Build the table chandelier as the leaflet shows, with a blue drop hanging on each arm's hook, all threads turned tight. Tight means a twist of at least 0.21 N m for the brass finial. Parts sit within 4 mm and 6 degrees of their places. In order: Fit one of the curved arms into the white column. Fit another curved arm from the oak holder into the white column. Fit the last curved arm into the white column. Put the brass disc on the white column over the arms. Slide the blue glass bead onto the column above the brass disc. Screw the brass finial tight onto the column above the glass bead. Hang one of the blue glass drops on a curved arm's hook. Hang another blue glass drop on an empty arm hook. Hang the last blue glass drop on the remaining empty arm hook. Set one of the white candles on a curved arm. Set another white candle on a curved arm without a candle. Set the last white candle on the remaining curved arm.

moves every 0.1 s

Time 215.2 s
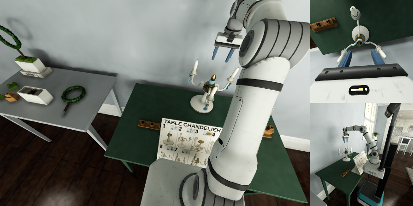C551 R589601407500600499406501535060e563533316 E513552

R540503449500513500500
R539504449500514500500
R539503449500514500500
R538503450500513500500
R536502454500510500500
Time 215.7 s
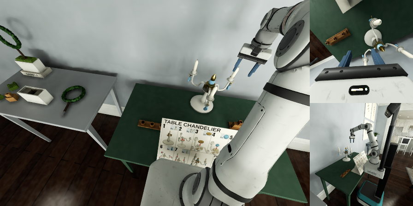C551 R611603379500600500418500558060e568523299 E513552

R531502458500507500500
R526502466500505500500
R520502472
R515501480
R510500487
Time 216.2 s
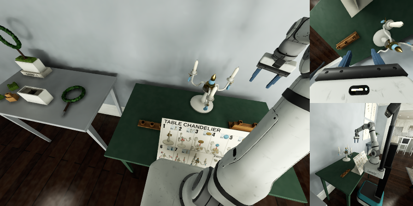C551 R623604362499600500423499564060e570520290 E513552

R505500494
hold
R500500500
hold
hold
R500500500500501500500
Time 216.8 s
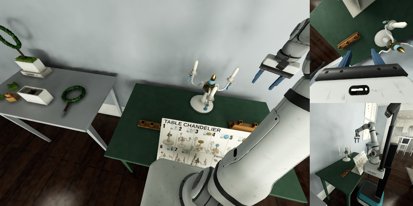C551 R625604361500600500423500564060e570520290 E513552

hold
hold
hold
hold
hold
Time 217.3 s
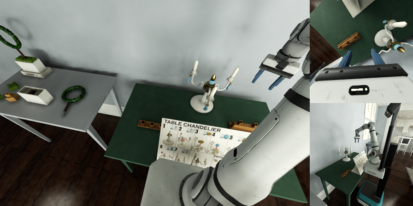C551 R625604361500600500423500564060e570520290 E513552

hold
hold
hold
hold
hold
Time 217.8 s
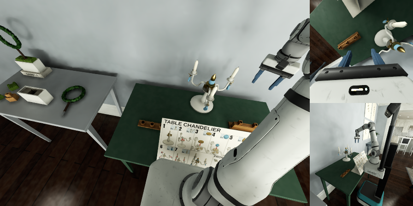C551 R625604361500600500423500564060e570520290 E513552

done
